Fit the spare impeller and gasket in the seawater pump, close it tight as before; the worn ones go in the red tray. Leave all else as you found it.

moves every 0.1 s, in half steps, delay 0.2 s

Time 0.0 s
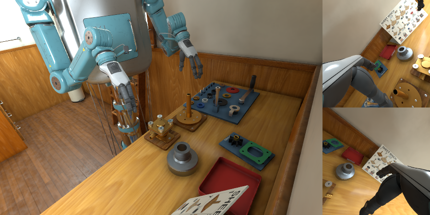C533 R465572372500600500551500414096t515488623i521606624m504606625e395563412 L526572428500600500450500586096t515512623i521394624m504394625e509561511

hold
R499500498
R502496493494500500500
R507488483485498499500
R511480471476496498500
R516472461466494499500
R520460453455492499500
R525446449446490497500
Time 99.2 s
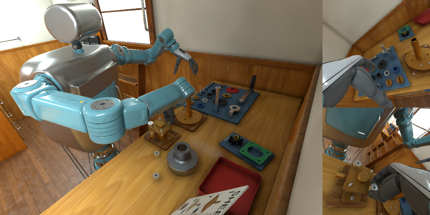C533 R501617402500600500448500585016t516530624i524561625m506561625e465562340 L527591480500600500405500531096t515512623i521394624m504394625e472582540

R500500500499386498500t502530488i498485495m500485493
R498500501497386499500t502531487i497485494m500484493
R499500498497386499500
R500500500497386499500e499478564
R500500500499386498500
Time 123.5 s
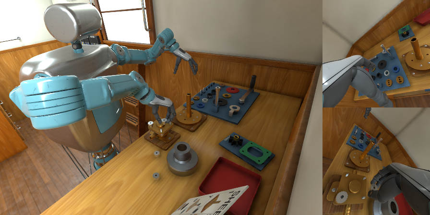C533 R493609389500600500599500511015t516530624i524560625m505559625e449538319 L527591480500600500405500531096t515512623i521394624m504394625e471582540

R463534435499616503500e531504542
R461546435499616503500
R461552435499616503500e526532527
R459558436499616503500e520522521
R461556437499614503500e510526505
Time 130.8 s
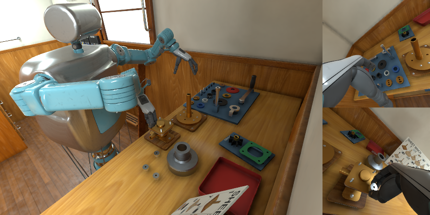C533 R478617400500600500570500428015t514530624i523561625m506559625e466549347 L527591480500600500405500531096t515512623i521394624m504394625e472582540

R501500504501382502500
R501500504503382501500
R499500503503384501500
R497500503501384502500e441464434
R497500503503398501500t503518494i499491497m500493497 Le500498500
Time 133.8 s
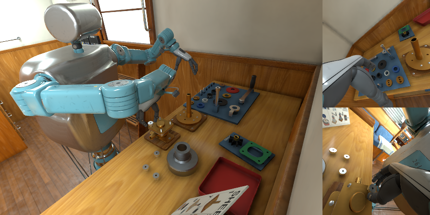C533 R478615400501600500402501482032t515523624i524570625m506570625e467556347 L527591480500600500405500531096t515512623i521394624m504394625e471582541

R500502500500614500500t500501500
R500504500500614500500
R499508498502608499500t500504500i500496500m500496500
R499508498502592499500t500505500i500495500
R498506501502568499500t500505500i500495500m500495500
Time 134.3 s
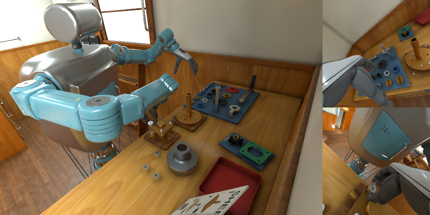C533 R478616400500600499428501570032t515524624i524570625m506570625e459558329 L527591480500600500405500531096t515512623i521394624m504394625e471582541

R499504503502534499500t500505500i500495500m501495500
R498502501500510500500t501500500i500495500m501495500
Rt501500500i500494500m500495500
Rt501502500i500498500m500499500
Rt501516496i499494498m499495498
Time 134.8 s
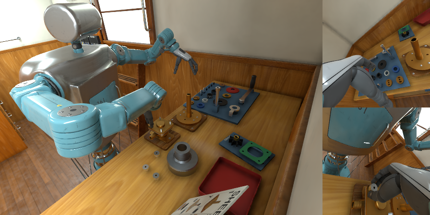C533 R478617400500600500472500596021t515527625i524562626m507563625e452555318 L527591480500600500405500531096t515512623i521394624m504394625e471582541

Rt503528490i498489495m499490495
R500500500500482500500t504534486i498485494m499486493
R500500500500460500500t503531487
R500500500500430500500t503531487i497484494m500486493
R500500500500404500500
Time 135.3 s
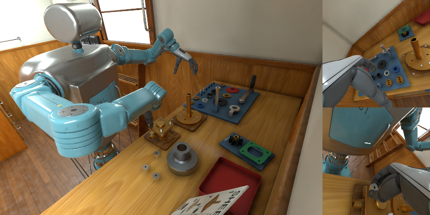C533 R478617400500600500467501594016t515530624i524561625m506562625e453556319 L527591480500600500405500531096t515512623i521394624m504394625e471582541

R498500501500390500500
R498500501500386500500
R498500501500386500500
R500500500497386499500
R500500500497386499500e524482581
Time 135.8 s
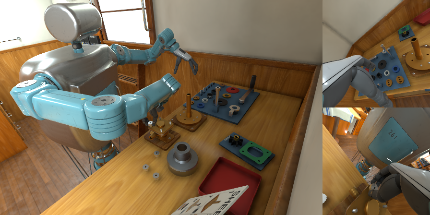C533 R478617400500600501404500528016t515530624i524561625m507561625e465560341 L527591480500600500405500531096t515512623i521394624m504394625e471582541

R500500500497386499500
R499500498500388500500
R499500498500388500500
R500500500499386498500
R500500500499386498500
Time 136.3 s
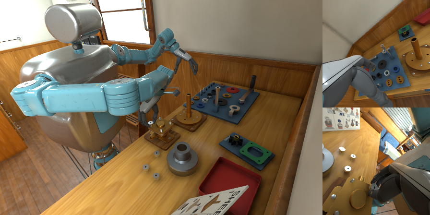C533 R478617400500600501421500439016t515530624i524561625m507561625e469556355 L527591480500600500405500531096t515512623i521394624m504394625e472582540

R499500498500386500500e498488494
R500500500500386500500e497494480
R500500500500386500500e495494466
R500500500500386500500e492494452
R502500499500388500500
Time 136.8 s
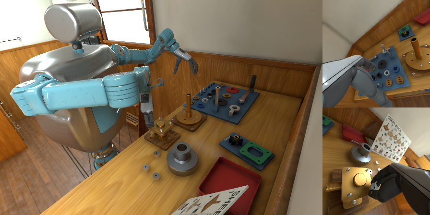C533 R478617400499600500524500403016t515531624i524561625m507561625e468552355 L527591480500600500405500531096t515512623i521394624m504394625e471582541

R502500499500388500500
R500500500500388500500
R500500500500388500500
R502500499501386502500
R500500500501386502500
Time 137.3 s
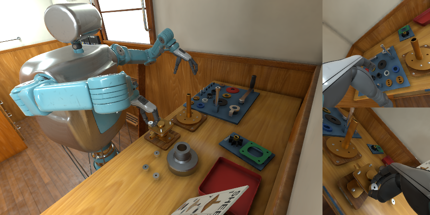C533 R478617400500600499596500472016t515530624i524561625m507562625e462545336 L527591480500600500405500531096t515512623i521394624m504394625e471582541

R500500500503388501500
R500502500501388502500t503528489i497486495m499487495
R500500500503406501500t501513496i499493498m499494498e465456472
R500500500503434501500t500499500i500501500m500499500
R502498499502470499500m500501500
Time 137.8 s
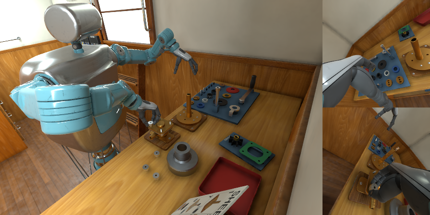C533 R478617400500600498574501568016t515531624i524561625m507562625e448538318 L527591480500600500405500531096t515512623i521394624m504394625e471582541

R502498499500500500500t500499500i500502500m501502500
R500496500500538500500t500499500i500502500
R500492500500574500500t500497500i500504500m500504500e517534507
R502490499500598500500t500495500i500507500m500507500
R503492501500608500500
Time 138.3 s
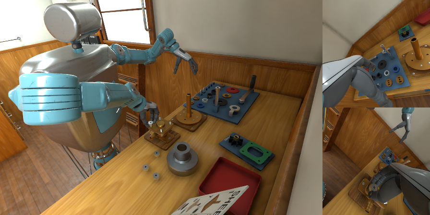C533 R478617400500600499567501574021t515528624i524563626m507564625e448537318 L527591480500600500405500531096t515512623i521394624m504394625e471582541

R503498501500614500500t501498500m500503500
R502500499499616498500e562516599
R500500500499616498500i499500500m499499500
R500500500498614501500e540506603
R498502501498614501500e528490598
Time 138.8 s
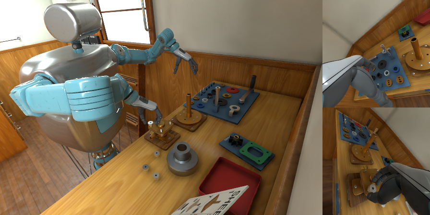C533 R479615400499600501597501476032t515523624i524570626m507571625e463545339 L527591480500600500405500531096t515512623i521394624m504394625e471582541

R500500500498616501500e522534571
R499500498498616501500
R499502496498614501500
R498500501500614500500e506516530
R499500503500614500500
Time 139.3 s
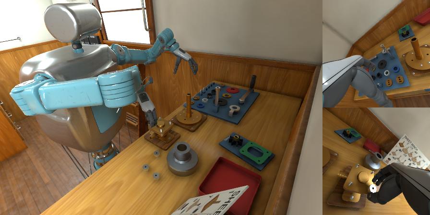C533 R479615400500600501526501403032t515523624i523570626m506570625e468553356 L527591480500600500405500531096t515512623i521394624m504394625e471582541

R500500500500614500500
R499500498500614500500
R499500498500614500500
R498502501500612500500e493498462
R500502500498614501500e489484451
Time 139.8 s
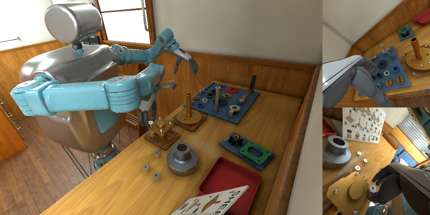C533 R478615400500600501428501430032t515523624i523570626m506570625e469558355 L527591480500600500405500531096t515512623i521394624m504394625e472582540

R500498500500614500500
R500500500500614500500
R500500500500614500500e467514410
R500502500500614500500
R500504500500614500500
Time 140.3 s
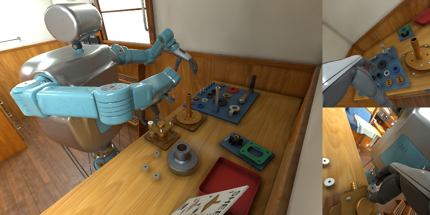C533 R478615400501600500402501518032t515523624i523570626m506570625e465556342 L527591480500600500405500531096t515512623i521394624m504394625e471582541

R499508498500606500500t500505500i500494500m500495500
R500508500502588499500
R498506501502560499500t500505500i500494500m500495500
R498502501502528499500t500505500i500494500m500495500
Rt500499500i500494500m500495500
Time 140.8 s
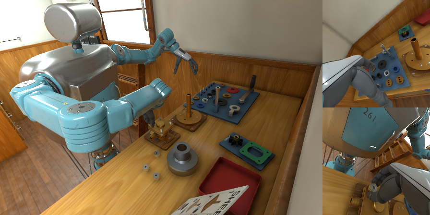C533 R478617400500600500465500594023t515527624i523565626m506566625e453555319 L527591480500600500405500531096t515512623i521394624m504394625e471582541

R500500500500500500500t500499500i500496500m500495500
R500502500t500506499i500496499m500498499
Rt502520495i499492497m500494497
R499502498500488500500t503530489i498486494m500489494
R500500500500466500500t504533486i497484493m499486493
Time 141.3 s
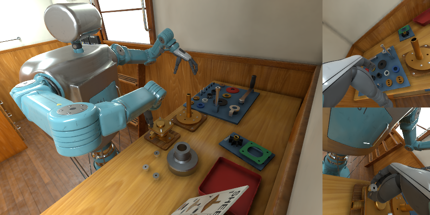C533 R478617401500600500472500596019t515527625i524561626m506561626e452555319 L527591480500600500405500531096t515512623i521394624m504394625e471582541

R500500500498440501500t504532486i496483493m499485493
R498500501498412501500
R498500501500394500500i497482493
R500500500500388500500
R500500500500386500500
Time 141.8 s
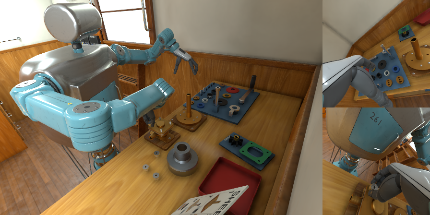C533 R478617400500600500428501569015t516531624i523561625m505561625e460559331 L527591480500600500405500531096t515512623i521394624m504394625e471582541

R497500499499386498500
R497500499499386498500e522484577
R499500498497386499500
R499500498497386499500
R499500498497386499500
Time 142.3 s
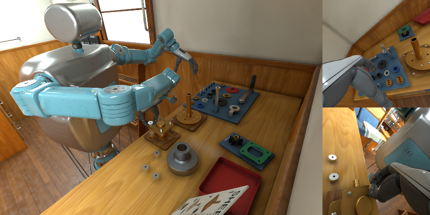C533 R478617400500600501404501472015t516530624i525560625m506560625e468557352 L527591480500600500405500531096t515512623i521394624m504394625e471582541

R499500498499386498500
R501500497500386500500
R501500497500386500500
R502500499499386498500e499498484
R502500499499386498500
